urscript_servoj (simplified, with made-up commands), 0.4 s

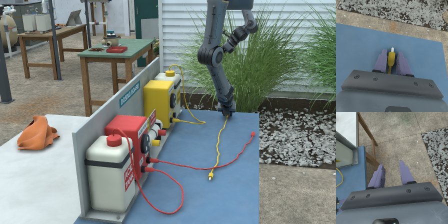R joints -18 83 -94 115 71 -14 -119, 128 -446 277, 71 -3 -70, -4 -100 0, 40. L joints 10 7 -117 55 14 -1 -158, 22 -116 23, -1 -73 -68, -100 2 0, 28. Torso joints 786. Base. Camera -106 1947 810, 21 -91 -35, -98 -22 -2
right: servoj([-0.3064, 1.4440, -1.6445, 2.0059, 1.2455, -0.2387, -2.0692])
right: rq_move(146)
left: servoj([0.1760, 0.1228, -2.0441, 0.9581, 0.2527, -0.0194, -2.7540])
left: rq_move(179)
set_torso([0.786])
set_base([0.000, 0.000, 0.0000])

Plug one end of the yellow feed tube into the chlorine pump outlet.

right: servoj([-0.3065, 1.4444, -1.6447, 2.0056, 1.2452, -0.2379, -2.0684])
left: servoj([0.1688, 0.1112, -2.0432, 0.9303, 0.2536, -0.0053, -2.7514])
left: rq_move(254)
